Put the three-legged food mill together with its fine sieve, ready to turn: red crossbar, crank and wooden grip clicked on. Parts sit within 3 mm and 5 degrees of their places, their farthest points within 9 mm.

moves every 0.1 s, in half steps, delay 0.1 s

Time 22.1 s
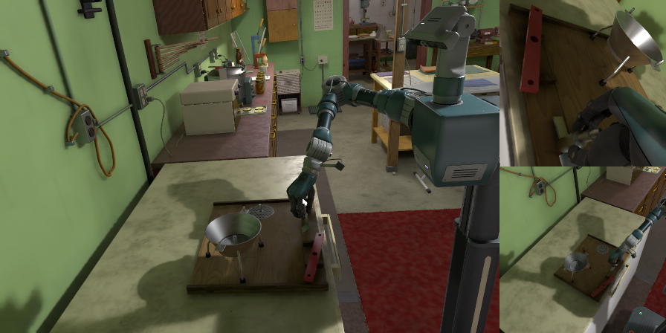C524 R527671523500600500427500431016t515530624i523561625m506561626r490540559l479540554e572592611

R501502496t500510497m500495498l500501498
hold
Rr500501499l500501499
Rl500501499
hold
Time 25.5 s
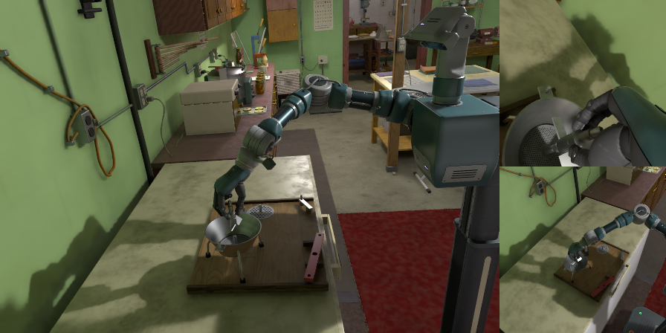C524 R472643481494600501410495457016t515531624i524561625m506562626r490543556l478542551e544579558

R503536500
R504524498
R503528500
R503532500
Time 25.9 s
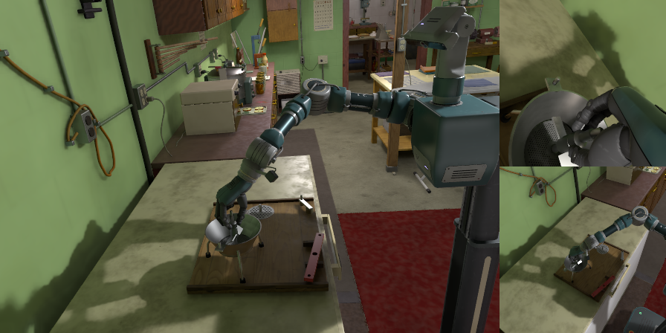C524 R472650481493600501410494457016t515531624i524561625m506562626r490543556l478542551e544582557

R503532500
R504522498
R504510498
hold
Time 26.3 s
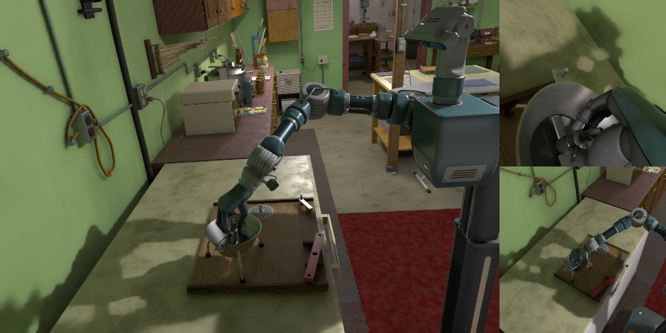C524 R472654481493600501410494457016t515531624i524561625m506562626r490543556l478542551e543585557

hold
hold
Rm500493497
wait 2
Rt501505499i499498500m500496499
R503498500t500501500i500501500m499500500
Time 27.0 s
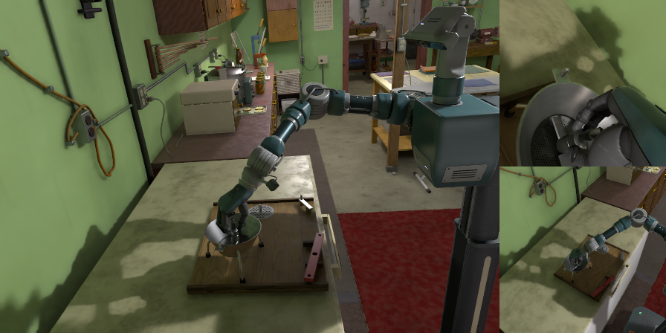C524 R472654481493600501410494457016t515530624i524561625m507562626r490543556l478542551e543585557

R503496500t500499500m500501500
R503494500t500499500i500501500m500502500
R503482500500502500500t500498500i500502500m500502500
R503466500500506500500t500497500i500503500m500503500
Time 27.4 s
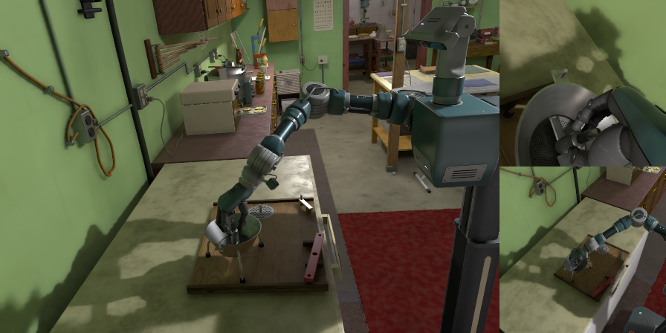C524 R472652481493600501410494457020t515528624i524563625m506564626r490543556l478542551e543584557

R508440499500512500500t500492500i500509500m500510499r500500503l500499503
R517424497500518497500i500509500r500499504
R542428494500526497500r500498507l501498506
R566450489500532497500t500498500
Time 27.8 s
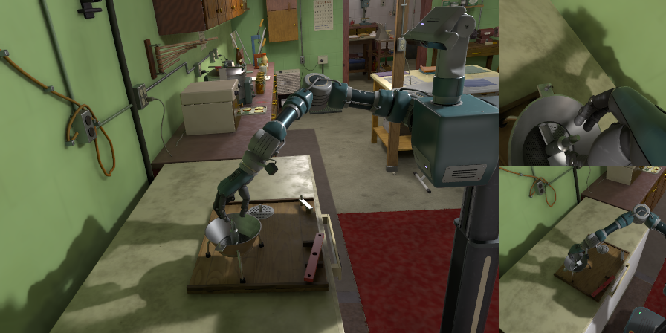C524 R476638481494600501405495470037t515521624i524572625m506573625r490541560l478540555e546574557

R584488487500534497500i500501500r500500503l500500503
R594524487500534497500r500500502l500500502e512464484
R597546487500532497500r500500502l500500502
R595554486500530497500
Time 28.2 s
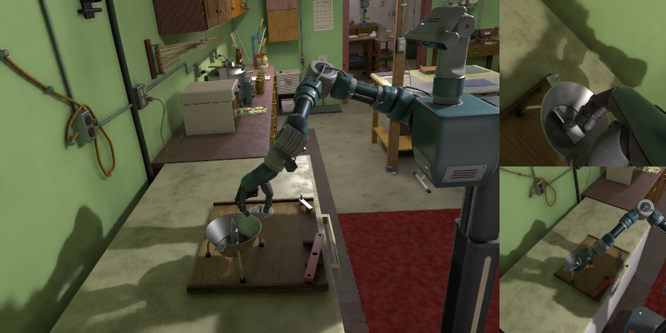C524 R495640478496600501400496494038t515520624i524573625m506574625r490541564l478539559e548566554

R595556486498528496500r500500502
R595556486498528496500
R592558486500528497500
R588560488500528497500e489532457
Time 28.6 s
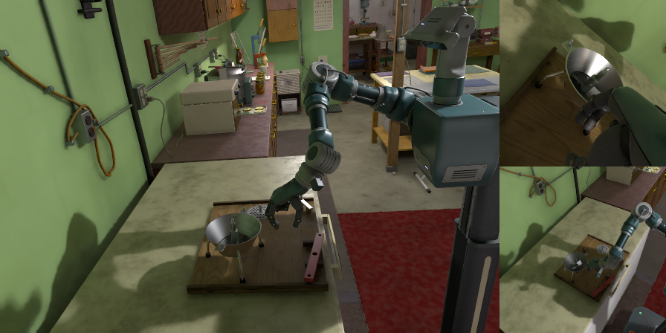C524 R515652476498600501401498515038t515520624i524573625m506574625r490541566l478539559e547568546

R580564489500524497500e479568475
R566566492500520497500e476594489
R542556494500514497500e481590499
R522542497e489568504
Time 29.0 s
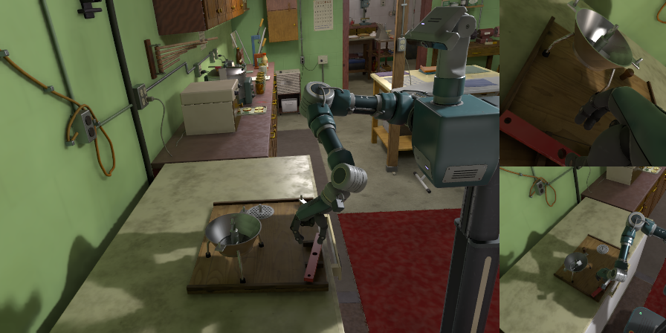C524 R528665474500600500405500530038t515520624i524573625m506574625r490541566l478539559e542586542

R508524499
hold
hold
hold
R503516502t500503500i499499500m500498500r500500499
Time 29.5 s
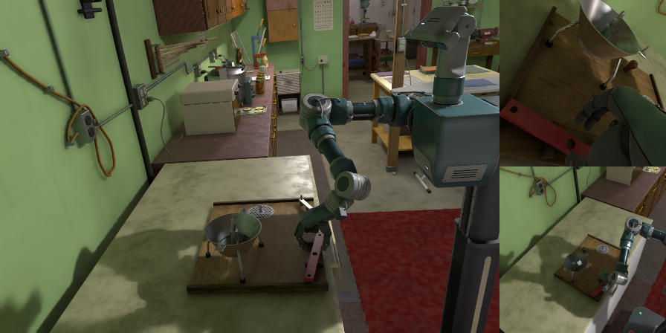C524 R529668474500600500405500531038t515520624i524573625m506574625r490541566l478539559e542591542

R504532505t500508499i499497500m500496499r500500498l501500498e498528506
R502536504t500504500i500496500m500495500r500499500l501500500e498534506
R500532503t500508500i500491500m500491500
R503520500t500509500i500489500m500489500r500500501
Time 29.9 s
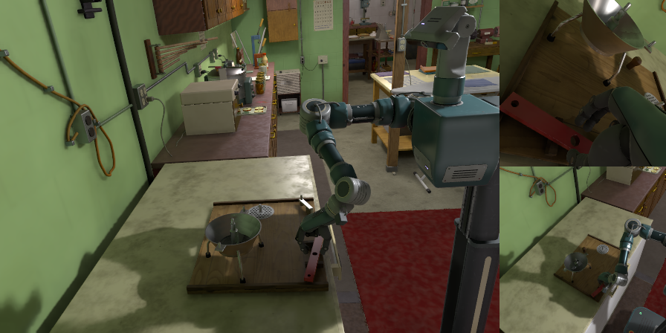C524 R529674474500600500405500531029t515526624i524570625m506569625r490540566l479539559e542597543

Rt500510500i500489500m500489500
R503502500t500502499i500501499m500500499
Rt501508497i499501499m500499498r500500497l500500498
Rt501513495i499499498m499497497
